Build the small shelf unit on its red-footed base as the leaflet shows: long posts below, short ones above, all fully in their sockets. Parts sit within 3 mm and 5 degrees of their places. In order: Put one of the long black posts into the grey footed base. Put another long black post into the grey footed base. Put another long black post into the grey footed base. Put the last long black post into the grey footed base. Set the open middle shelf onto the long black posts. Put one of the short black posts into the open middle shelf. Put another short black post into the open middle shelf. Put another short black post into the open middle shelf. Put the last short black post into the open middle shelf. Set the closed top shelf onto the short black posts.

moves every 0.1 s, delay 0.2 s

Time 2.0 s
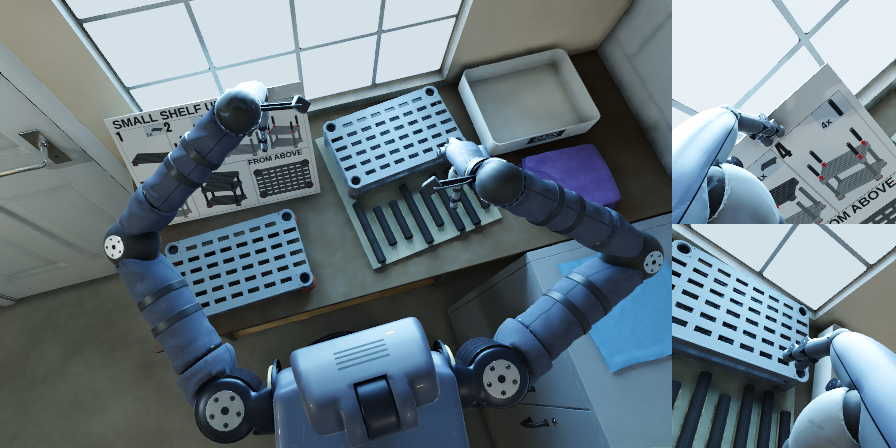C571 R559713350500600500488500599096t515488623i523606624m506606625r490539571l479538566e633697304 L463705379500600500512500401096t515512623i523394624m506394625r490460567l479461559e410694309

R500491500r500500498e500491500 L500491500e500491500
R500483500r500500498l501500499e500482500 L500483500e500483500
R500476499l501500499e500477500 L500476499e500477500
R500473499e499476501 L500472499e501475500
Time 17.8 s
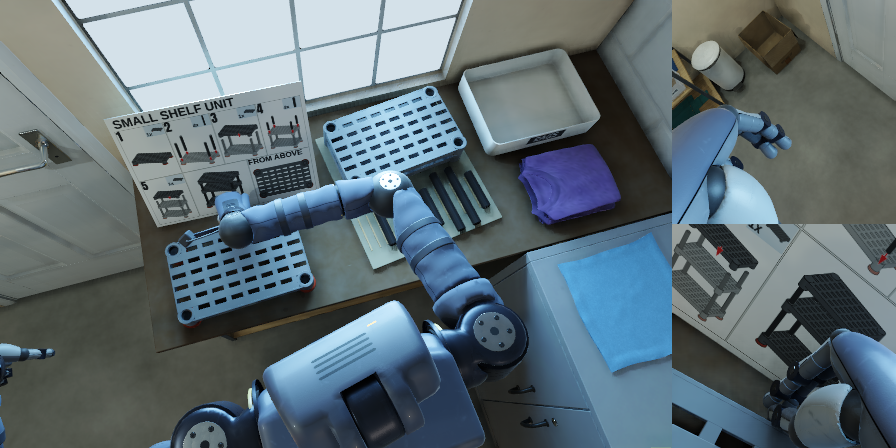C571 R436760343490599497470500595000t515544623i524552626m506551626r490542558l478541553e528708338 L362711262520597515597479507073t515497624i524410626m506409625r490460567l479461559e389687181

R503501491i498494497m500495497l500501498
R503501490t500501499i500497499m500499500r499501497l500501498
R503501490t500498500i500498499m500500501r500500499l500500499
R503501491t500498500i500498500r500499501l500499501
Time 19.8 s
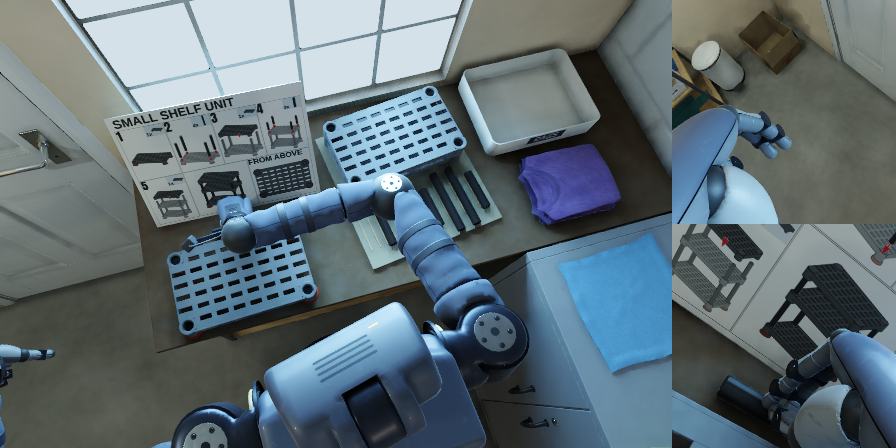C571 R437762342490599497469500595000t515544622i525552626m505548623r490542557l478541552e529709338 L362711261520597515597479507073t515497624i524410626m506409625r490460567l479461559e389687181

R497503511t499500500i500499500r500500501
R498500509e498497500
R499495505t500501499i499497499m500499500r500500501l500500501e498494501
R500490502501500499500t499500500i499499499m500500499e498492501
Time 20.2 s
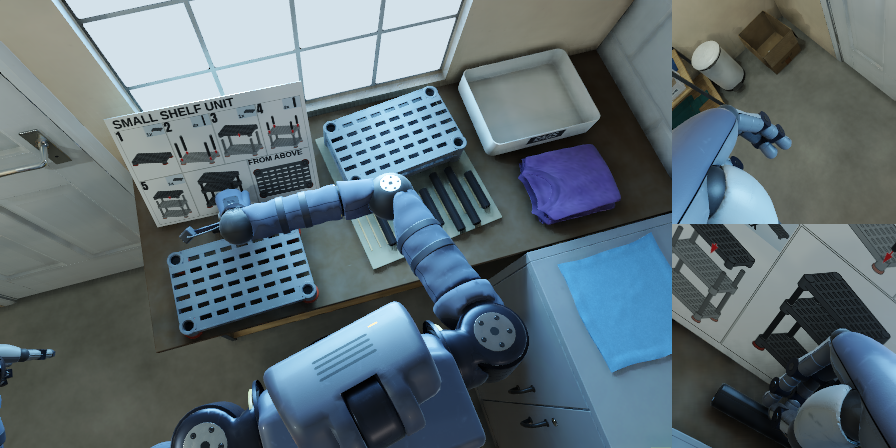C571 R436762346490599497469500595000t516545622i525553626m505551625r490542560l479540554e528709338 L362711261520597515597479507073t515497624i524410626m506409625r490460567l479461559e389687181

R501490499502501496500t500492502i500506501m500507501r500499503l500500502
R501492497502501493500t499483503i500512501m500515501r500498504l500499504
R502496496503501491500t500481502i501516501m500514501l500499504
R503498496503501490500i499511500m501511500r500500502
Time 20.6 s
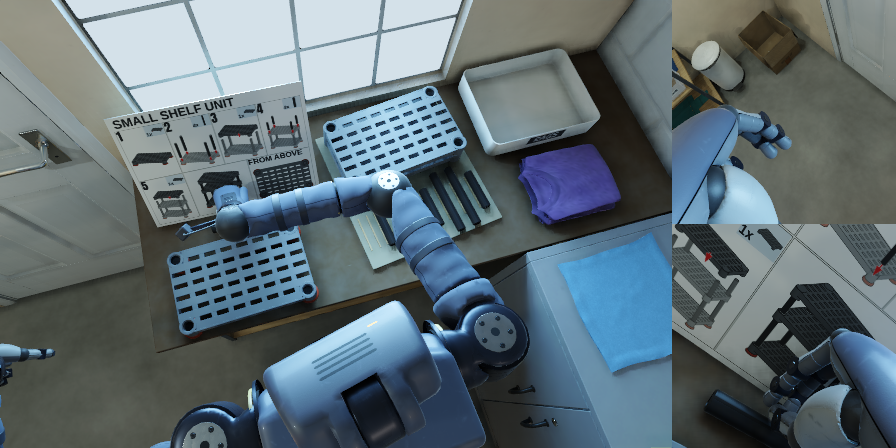C571 R436759347494600498470500595000t515541623i525555626m505554625r491541562l479540556e527706338 L362711261520597515597479507073t515497624i524410626m506409625r490460567l479461559e389687181

R503498497503501490500t500495500i499505499r500500502
R502498498502501492500
R501499498501500496500
hold
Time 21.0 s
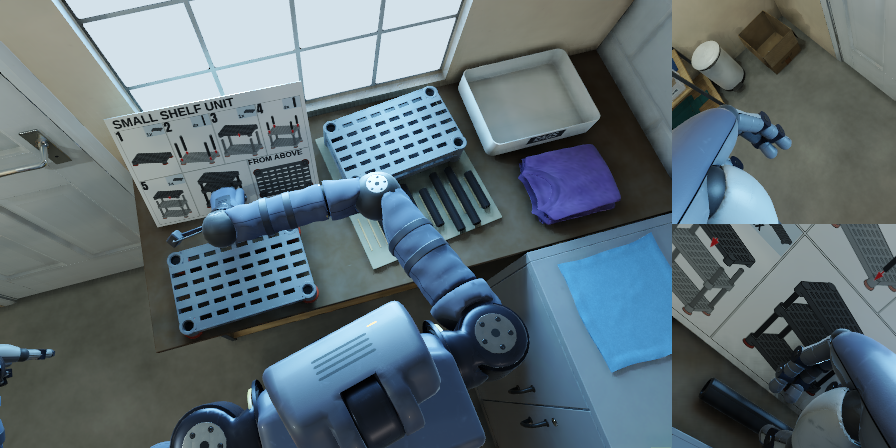C571 R437758346508600502471500596028t515525624i524568626m506568626r491540565l479539559e521704336 L362711261520597515597479507073t515497624i524410626m506409625r490460567l479461559e389687181

hold
hold
R501506500
R501513500
R500517500e503517497
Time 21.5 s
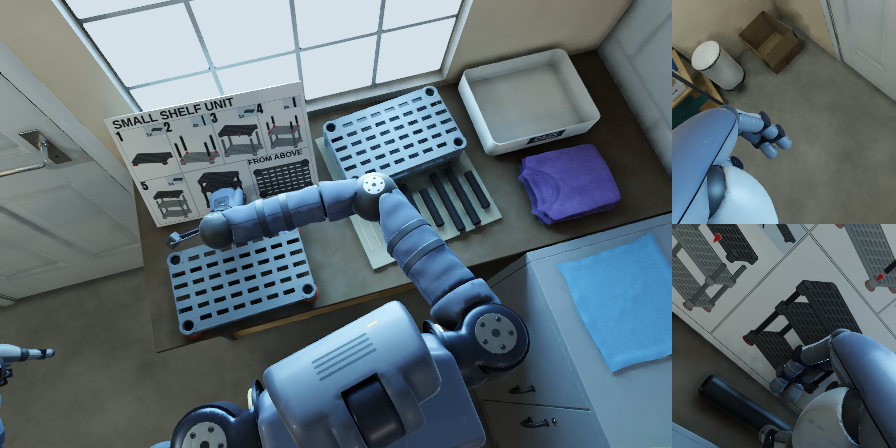C571 R438758345510599503471500596028t515525624i524568625m506568626r491540566l479539559e520703335 L362711261520597515597479507073t515497624i524410626m506409625r490460567l479461559e389687181

R500517500e501518496
R500514500
R500509500
R500505500
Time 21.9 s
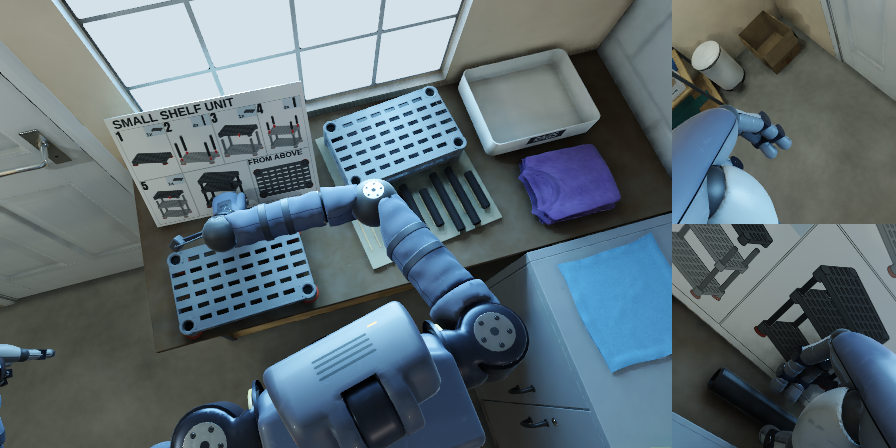C571 R438764345510599503471500596028t515525624i524568625m506568626r491540566l479539559e520709334 L362711261520597515597479507073t515497624i524410626m506409625r490460567l479461559e389687181

Rm501501500
hold
R501500501500499500500t500504500i500495500m501496500
Rt500505500m500496500
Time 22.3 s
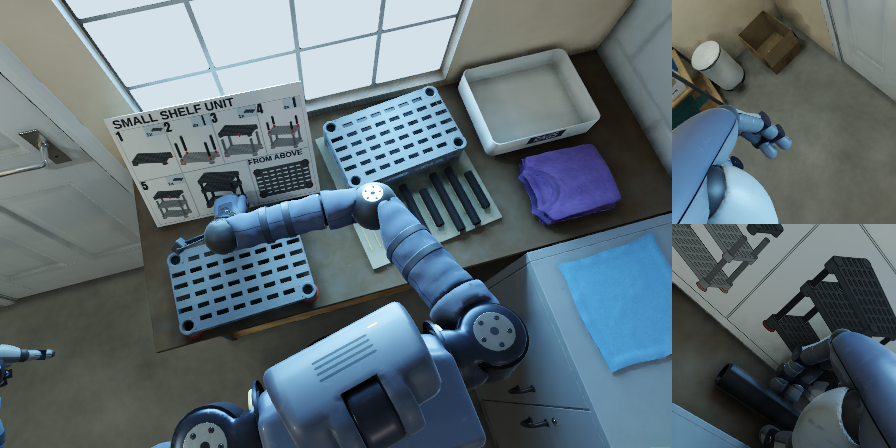C571 R438766345510599503471500596027t515525624i524568625m506567625r491540566l479539559e520710333 L362711261520597515597479507073t515497624i524410626m506409625r490460567l479461559e389687181

Ri500495500m500495500
Rt500504500i500494500m500495500
Rt500499500i500494500m499500500
Rt500504499i499498499m500499499
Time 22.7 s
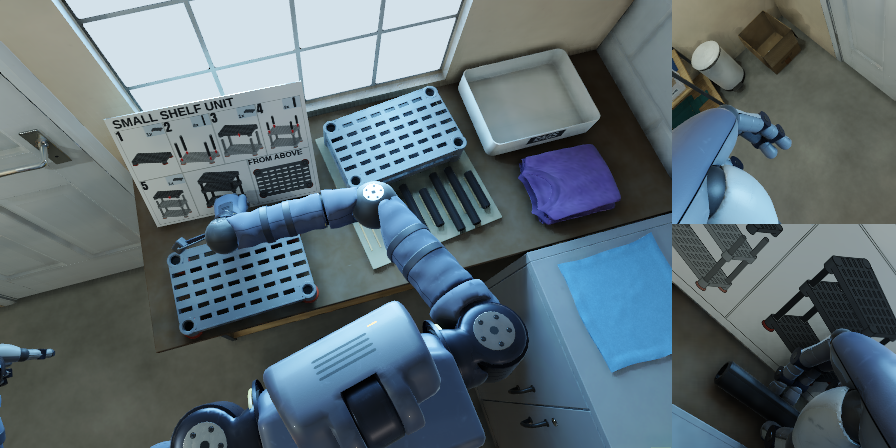C571 R438766346510599503471500596020t515529624i524564626m507563625r491540566l479539559e521710334 L362711261520597515597479507073t515497624i524410626m506409625r490460567l479461559e389687181

R500501500t501510497i499497498m500497498r499501498l500500498
Rt502517495i499495497m500494497r500500497l501500497
Rr500500497
Ri499493498m499494498r500500497l501501497
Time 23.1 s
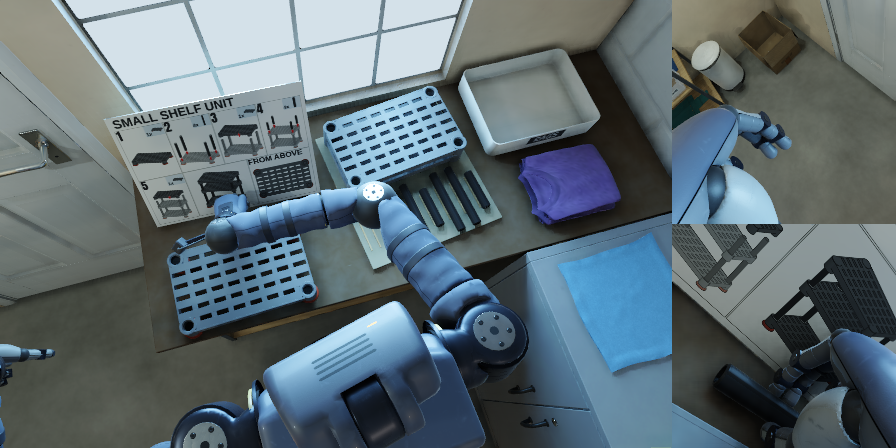C571 R438766345510599503471500596018t515529624i524562625m507562625r490540566l479539559e520710334 L362711261520597515597479507073t515497624i524410626m506409625r490460567l479461559e389687181

Rt501514496r500500497
Rr500500497l500500498
Rr500500497l500500498
R500499500
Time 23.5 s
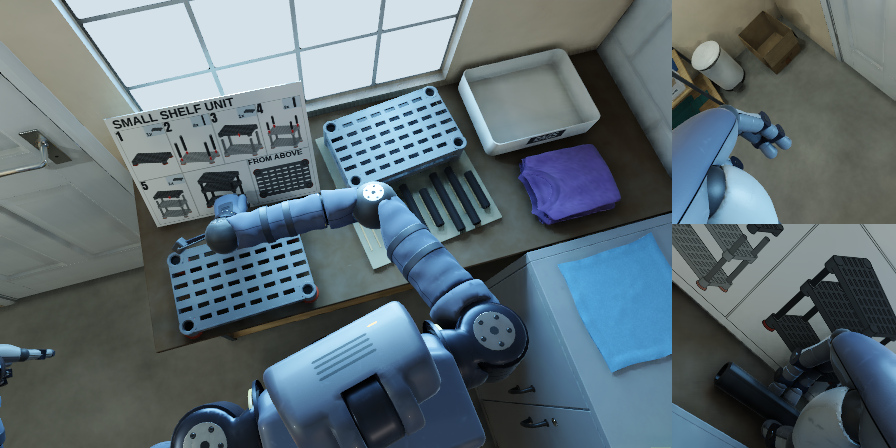C571 R438766345510599503471500596017t515530624i524562625m506562625r490540561l479540555e520710334 L362711261520597515597479507073t515497624i524410626m506409625r490460567l479461559e389687181

R500491500t502514496r500501497l500501498
R500481500500500501500
R499469499498499504500
R498462497495498508500r499501499l500501499
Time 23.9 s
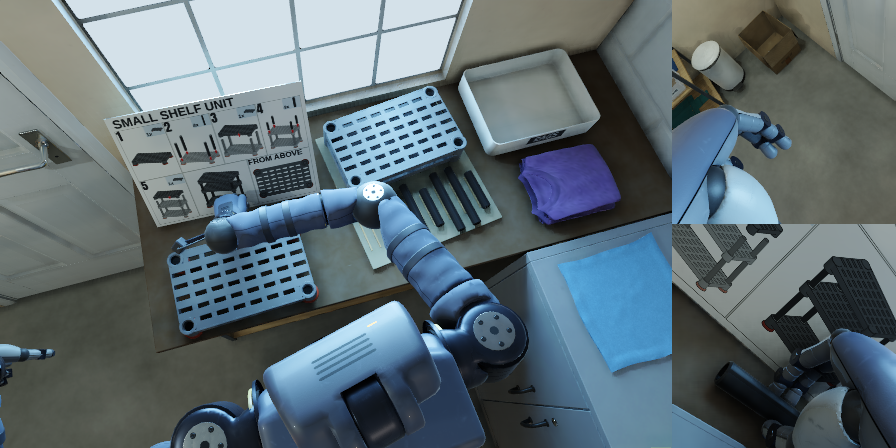C571 R438765345510599503470500596017t515530624i524562625m506562625r490540558l479540553e520709334 L362711261520597515597479507073t515497624i524410626m506409625r490460567l479461559e389687181

R497461496493497512500e515485512
R495466496492497514500e519482513
R494471495491496516500r500502499e520487512
R494473494490496516500
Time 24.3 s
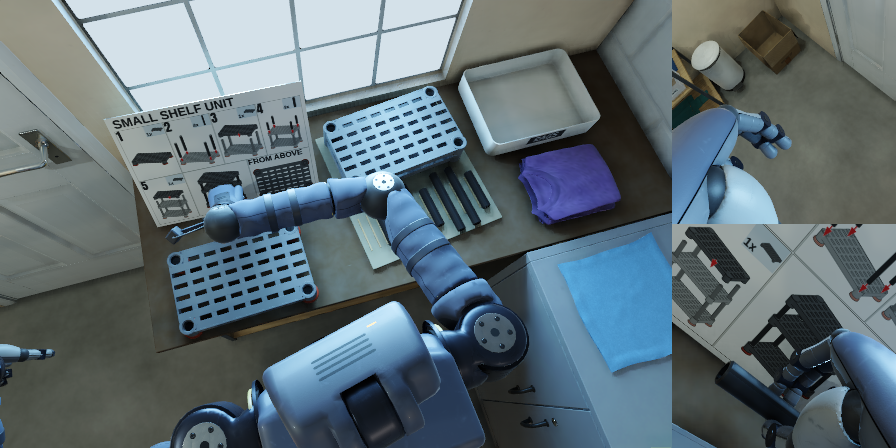C571 R436751344499600497468502595017t515530624i524562625m506562625r490541557l478542552e525704338 L362711261520597515597479507073t515497624i524410626m506409625r490460567l479461559e389687181

R493475493490496516500
R492478493491496516500
R492480493491496516500
R491482493491496516500
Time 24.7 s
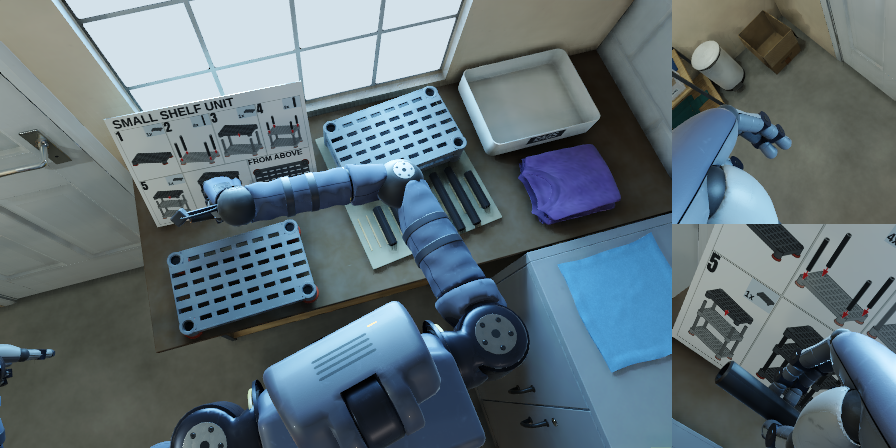C571 R433739341477596483462507592017t515530624i524562625m506562625r490543556l478542551e533702342 L362711261520597515597479507073t515497624i524410626m506409625r490460567l479461559e389687181

R491484492491496516500
R490486491491496516500
R489488491491496517500e509517498
R488490490491496517500e508518497
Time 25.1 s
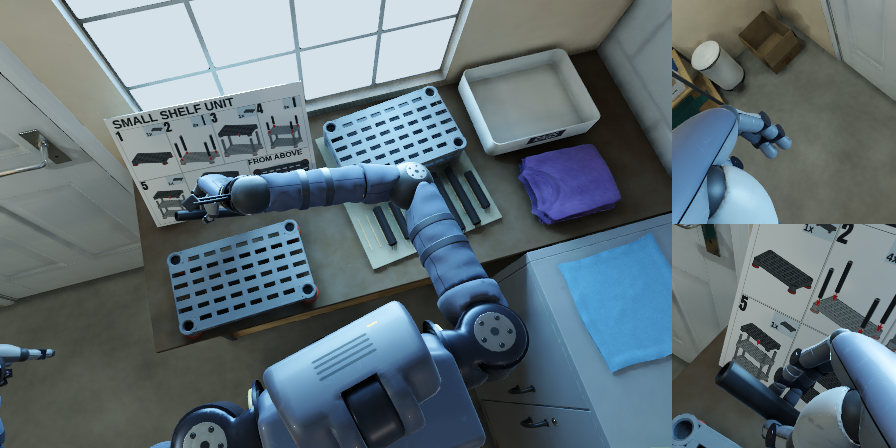C571 R428730337457585469454509589017t515530624i524562625m506562625r490543556l478542551e538707342 L362711261520597515597479507073t515497624i524410626m506409625r490460567l479461559e389687181

R488493489490496516500
R487494489490496516500
R486497489491496516500
R486498489491496517500
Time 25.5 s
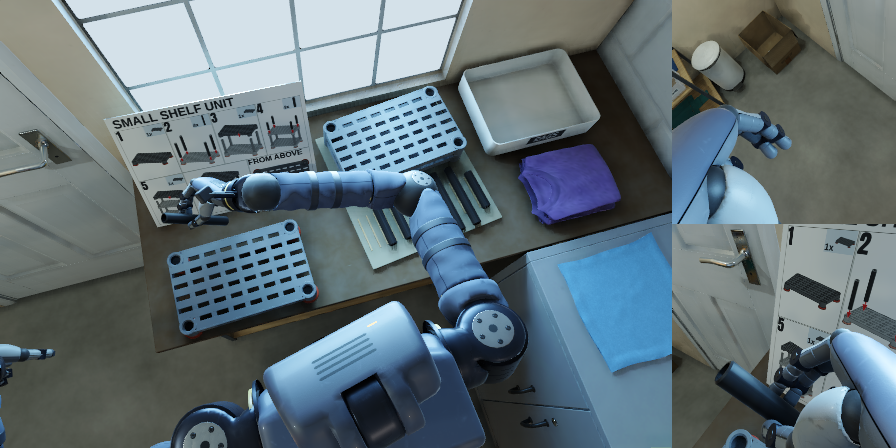C571 R422725332441568456447509584017t515530624i524562625m506562625r490543556l478542551e541715341 L362711261520597515597479507073t515497624i524410626m506409625r490460567l479461559e389687181

R485499488491496517500
R485499488491496516500
R485499487491496516500
R485501488491496516500e494516488
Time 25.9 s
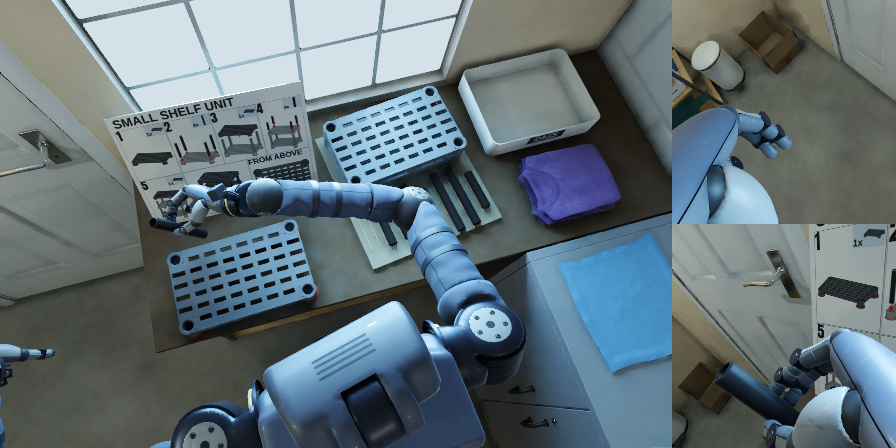C571 R416723327431545444440506580017t515530624i524562625m506562625r490543556l478542551e541725336 L362711261520597515597479507073t515497624i524410626m506409625r490460567l479461559e389687181

R485506488491496516500e494513489
R487512489492497514500
R492517494495498509500
R497517498498499504500
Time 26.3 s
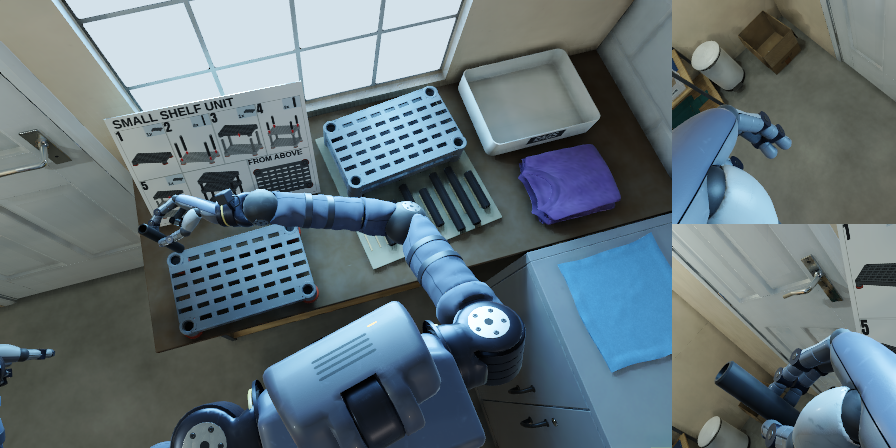C571 R409723321427521435434502575017t515530624i524562625m506562625r490543556l478542551e538732331 L362711261520597515597479507073t515497624i524410626m506409625r490460567l479461559e389687181

R500511501
hold
hold
hold
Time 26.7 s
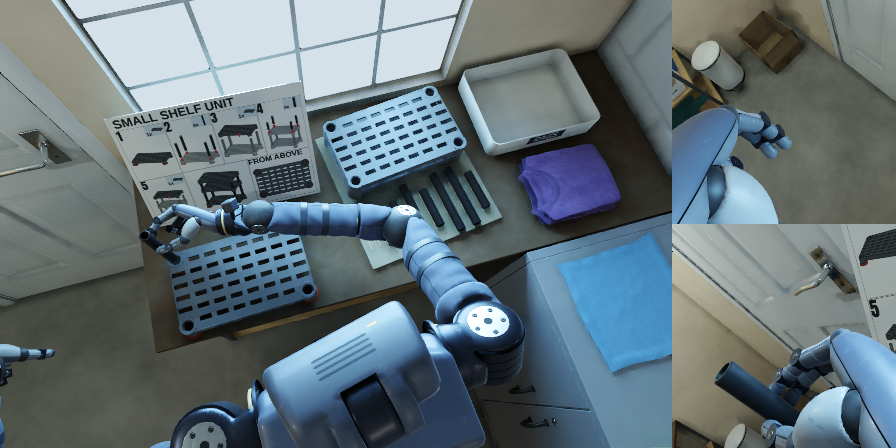C571 R407729320427511433433500574017t515530624i524562625m506562625r490543556l478542551e538734330 L362711261520597515597479507073t515497624i524410626m506409625r490460567l479461559e389687181

R500502499
R500505499
R500506499
R501506500501500501500
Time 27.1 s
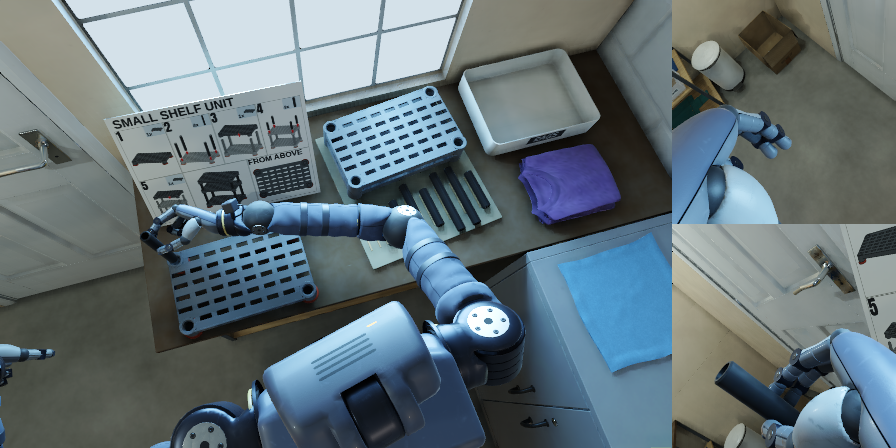C571 R407730320427512433433500574017t515530624i524562625m506562625r490543556l478542551e538734330 L362711261520597515597479507073t515497624i524410626m506409625r490460567l479461559e389687181

R501507500
R500509500
R500510500
R500510500
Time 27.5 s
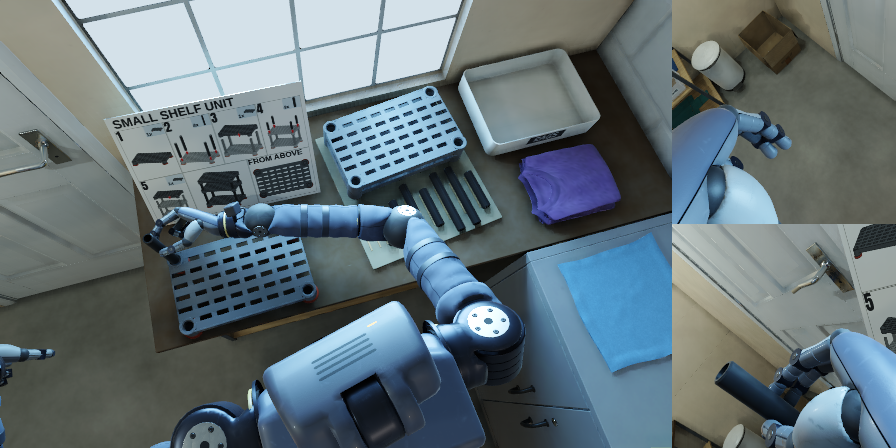C571 R407733320427512433433499574017t515530624i524562625m506562625r490543556l478542551e538734330 L362711261520597515597479507073t515497624i524410626m506409625r490460567l479461559e389687181

R501509500
R500507499e500508494
R500503500m500493497e500506495
Re500503498
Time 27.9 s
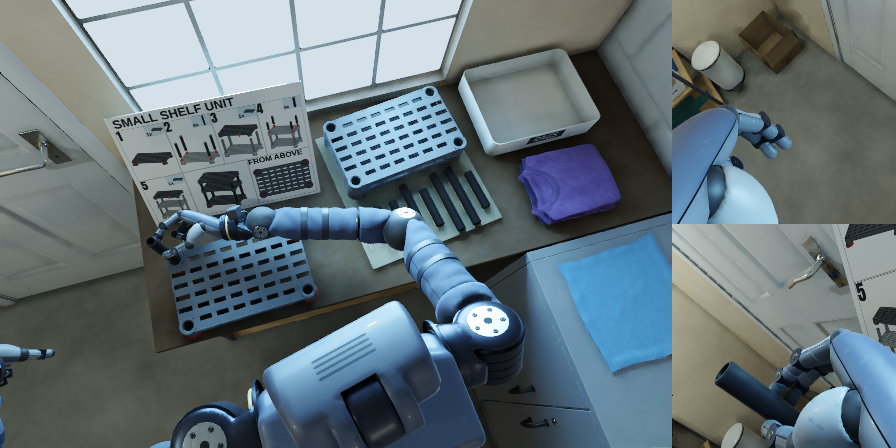C571 R407737320426512433433499574017t515530624i524562625m506562625r490543556l478542551e538735329 L362711261520597515597479507073t515497624i524410626m506409625r490460567l479461559e389687181

hold
hold
Rt500510498i499495499m500495498
R501500500t500503499i500498499m500498499
R501499500t500499500i500501500m500501500
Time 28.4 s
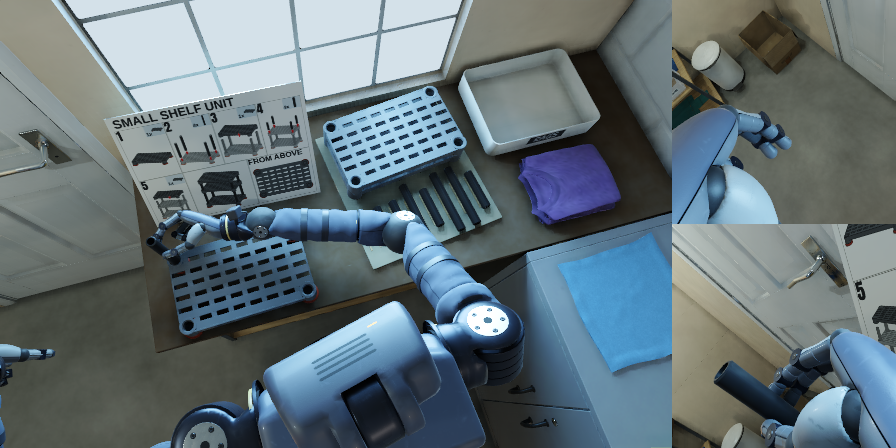C571 R407737320426511433433499574017t516530624i524562625m506562625r490543556l478542551e538737328 L362711261520597515597479507073t515497624i524410626m506409625r490460567l479461559e389687181

R501498501t500498500i500502500m500502500
R506496505t500497500i500504500m500503500
R513492510t500501500i500501500m499500500
R524488517501499500500t500499500i500503500m500503500r500499501l500499501
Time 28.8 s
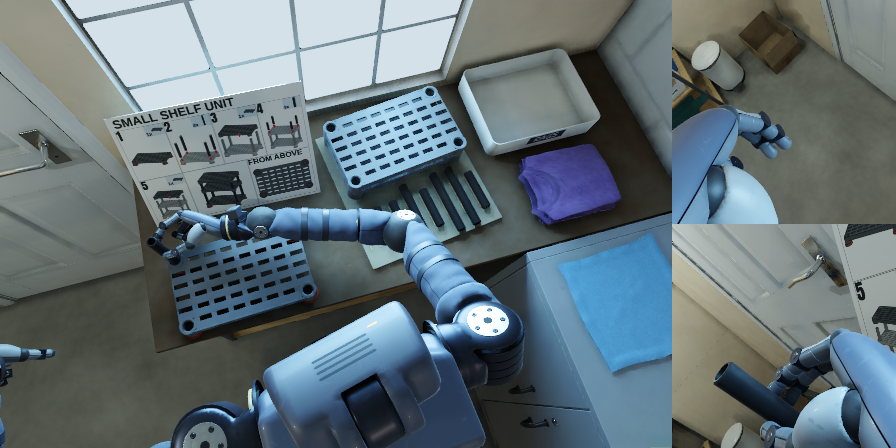C571 R407737320427512433433499574020t515528624i524563625m507563625r490543556l478542551e538736329 L362711261520597515597479507073t515497624i524410626m506409625r490460567l479461559e389687181

R534485522504498499500r500500503l500500503
R542489519508495498500m500503500r500499504l501498505
R546495513513492497500t500499500r500497505l500499503
R548501508515491497500r500498506
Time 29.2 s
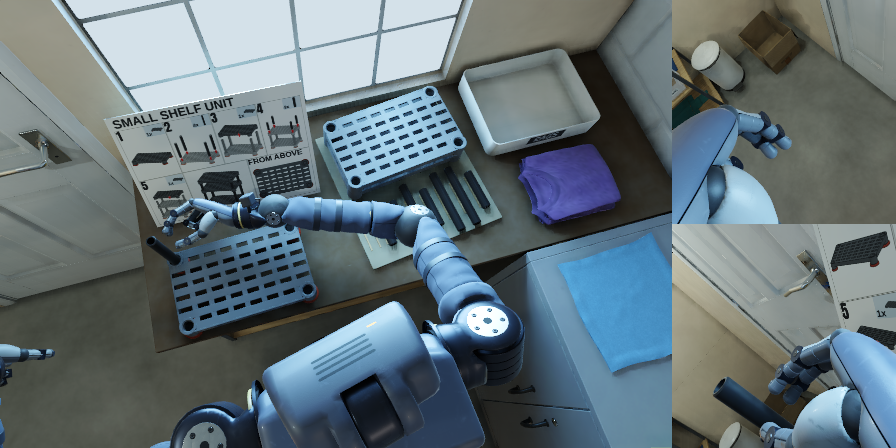C571 R416733326427514433432497573024t515527624i524567625m506566625r490542557l478541552e547735332 L362711261520597515597479507073t515497624i524410626m506409625r490460567l479461559e389687181

R547503506515490497500l501499503
R547504506516490496500r500501503
R547504506516490496500r500500502l501499503e535492502
R547504506516490496500e534491501
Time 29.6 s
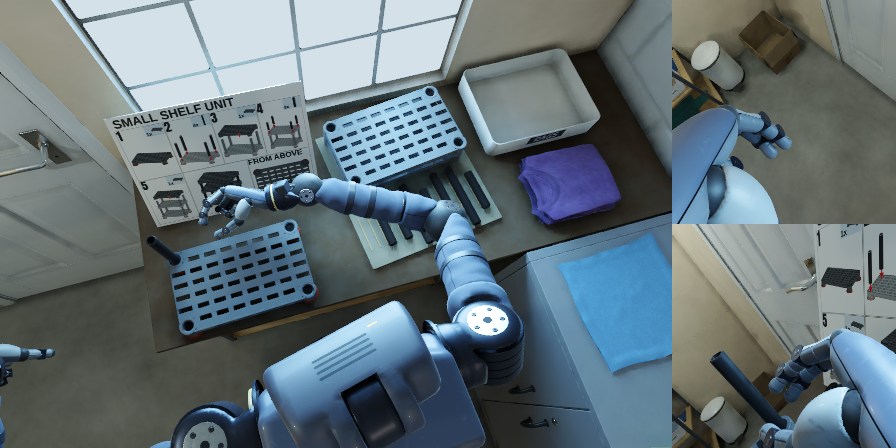C571 R436733331436531429423487563026t515526624i524567625m506568625r490540564l478540556e563735334 L362711261520597515597479507073t515497624i524410626m506409625r490460567l479461559e389687181

R547504505516489497500l500500501e532491500
R546505505515489496500
R546504506515490496500
R547504505516490496500
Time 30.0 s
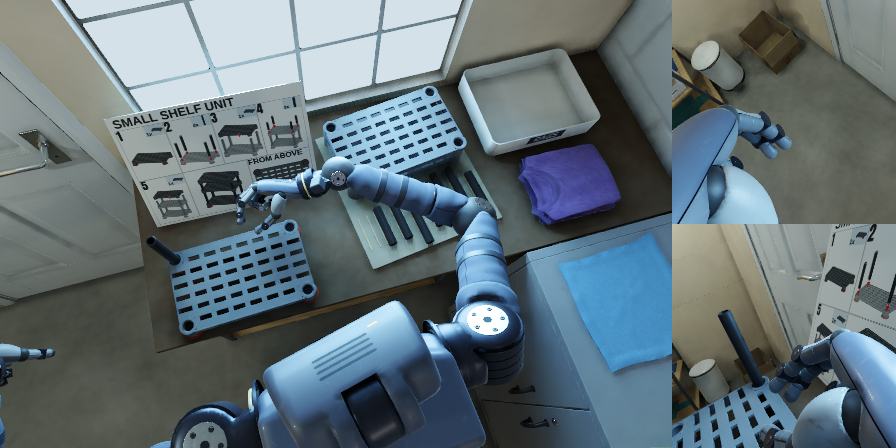C571 R457735333449551431415478547026t515526624i524567625m506568625r490540566l479539559e578731334 L362711261520597515597479507073t515497624i524410626m506409625r490460567l479461559e389687181

R547505505516490496500
R547504505516490496500
R546504505515490497500
R546504505515490496500e530484492
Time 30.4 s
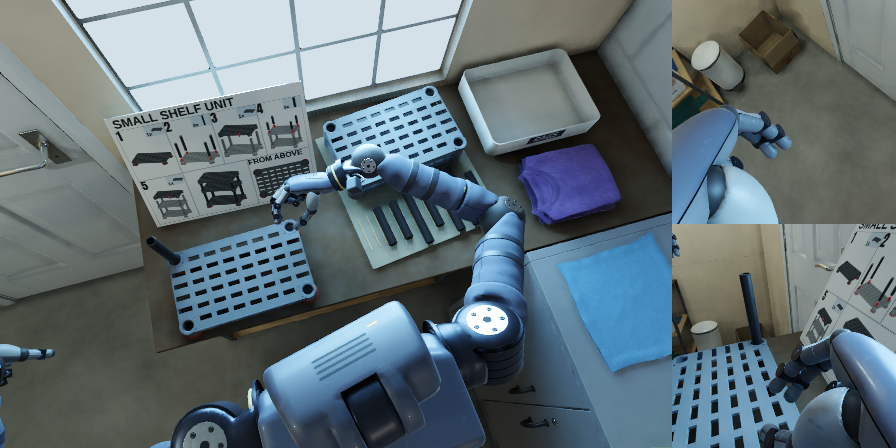C571 R477738336461569439408474529026t515526624i524567625m506568625r490540566l479539559e591727333 L362711261520597515597479507073t515497624i524410626m506409625r490460567l479461559e389687181

R546504505516490496500
R546503505516490496500
R546504504515490496500
R545503504515490496500
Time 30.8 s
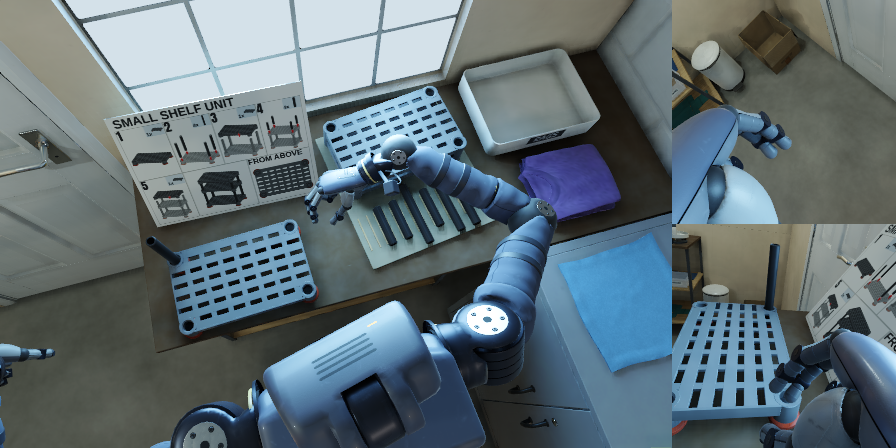C571 R497740339473583452404474510026t515526624i524567625m506568625r490540566l479539559e604721329 L362711261520597515597479507073t515497624i524410626m506409625r490460567l479461559e389687181

R545502504516490496500
R545502504516491496500
R546502504515491496500
R546502504515490496500
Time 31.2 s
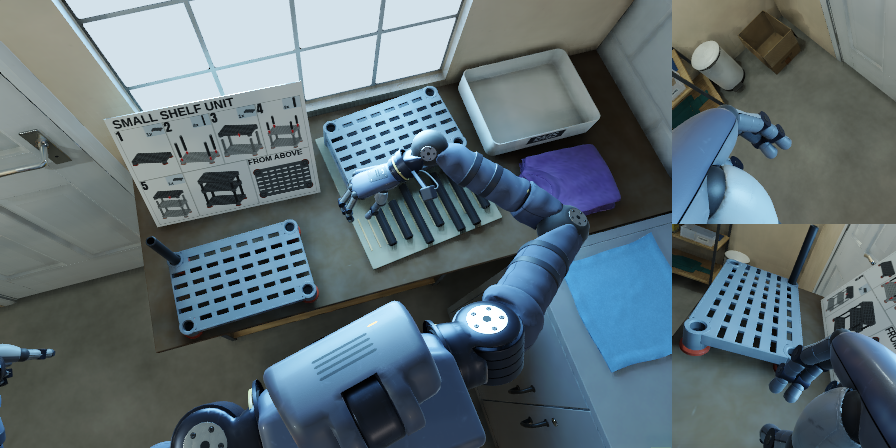C571 R519742341484595473403481489026t515526624i524567625m506568625r490540566l479539559e619713320 L362711261520597515597479507073t515497624i524410626m506409625r490460567l479461559e389687181

R545502503515490496500
R544502503516491496500
R543505503515491496500
R536517503512492497500
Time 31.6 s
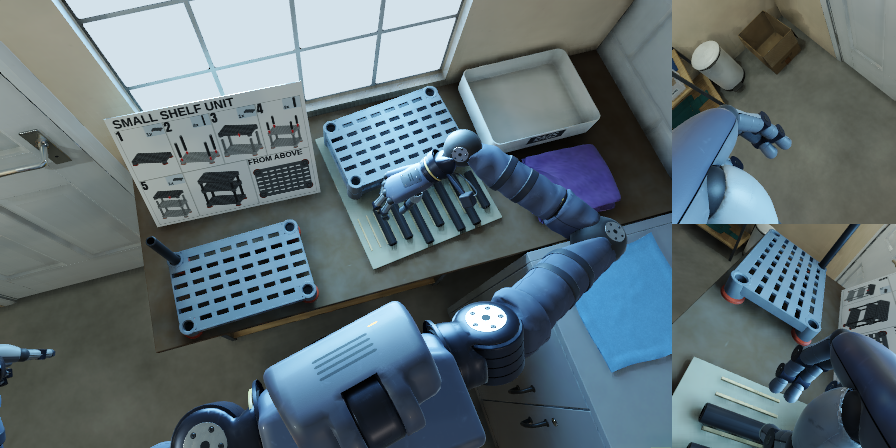C571 R537743344491599491404489474026t515526624i524567625m506568625r490540566l479539559e627706313 L362711261520597515597479507073t515497624i524410626m506409625r490460567l479461559e389687181

R526529502509494498500
R514530501
R505522501
R500511501
